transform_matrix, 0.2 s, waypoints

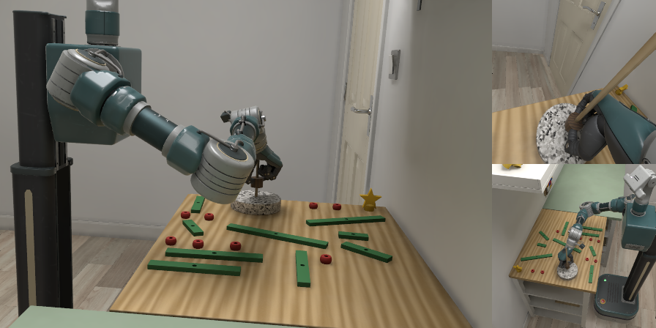R 415 198 71, -19 18 -97, 71 70 0, 14, tips 15 26 107, 17 66 108, 6 45 63, -10 43 56, -22 42 51. Base. Camera 450 -1143 409, -5 98 -21, 100 6 5
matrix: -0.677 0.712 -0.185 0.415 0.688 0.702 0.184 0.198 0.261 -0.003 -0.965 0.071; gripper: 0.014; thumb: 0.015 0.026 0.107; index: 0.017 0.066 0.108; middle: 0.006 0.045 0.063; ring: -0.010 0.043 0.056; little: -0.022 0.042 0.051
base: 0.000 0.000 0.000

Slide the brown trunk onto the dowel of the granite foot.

matrix: -0.676 0.714 -0.181 0.416 0.690 0.700 0.186 0.197 0.259 0.001 -0.966 0.047; gripper: 0.000; thumb: 0.015 0.030 0.104; index: 0.019 0.058 0.105; ring: -0.010 0.043 0.055; little: -0.021 0.042 0.051
